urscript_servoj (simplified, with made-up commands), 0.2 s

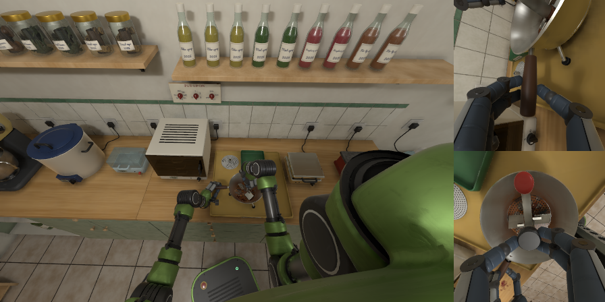R joints 15 -11 120 19 -73 152, 444 -284 1043, 0 0 -100, -97 -23 0, 24, tips 0 -22 144, 12 20 145, -12 17 145. L joints -31 4 84 22 -71 -21, 502 -140 983, 48 -76 -44, -46 21 -86, 17, tips 0 18 145, 12 -17 146, -12 -15 146. Torso joints 824. Base. Camera 103 -30 1824, 58 -24 -78, -38 -92 0
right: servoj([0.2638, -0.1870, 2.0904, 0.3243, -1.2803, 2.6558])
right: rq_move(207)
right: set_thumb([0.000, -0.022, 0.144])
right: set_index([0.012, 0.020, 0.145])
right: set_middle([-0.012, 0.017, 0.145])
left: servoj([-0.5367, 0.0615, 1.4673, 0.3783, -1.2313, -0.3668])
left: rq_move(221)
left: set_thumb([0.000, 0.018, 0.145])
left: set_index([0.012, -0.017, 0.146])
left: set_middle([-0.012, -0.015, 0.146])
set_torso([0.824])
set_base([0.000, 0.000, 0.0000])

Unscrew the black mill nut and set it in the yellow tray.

right: servoj([0.3495, -0.1072, 2.0159, 0.6352, -1.5845, 2.0867])
right: rq_move(239)
right: set_thumb([0.000, 0.008, 0.129])
right: set_index([0.012, -0.006, 0.135])
right: set_middle([-0.012, -0.004, 0.136])
left: servoj([-0.5369, 0.0601, 1.4687, 0.3765, -1.2304, -0.3666])
left: rq_move(252)
left: set_thumb([0.000, 0.006, 0.141])
left: set_index([0.012, -0.007, 0.143])
left: set_middle([-0.012, -0.008, 0.143])
set_base([0.000, 0.000, 0.0003])
